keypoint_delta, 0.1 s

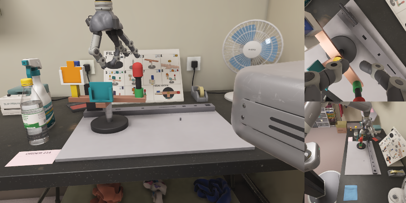R -165 84 770, -2 99 11, 65 -7 76, 19, tips 0 -24 175, 30 121 160, 0 18 176, -30 122 159. Camera 330, -1 30 95, 100 2 0

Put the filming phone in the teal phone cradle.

R476518522496500497471500502t500502500i500503498m500498500r500502499
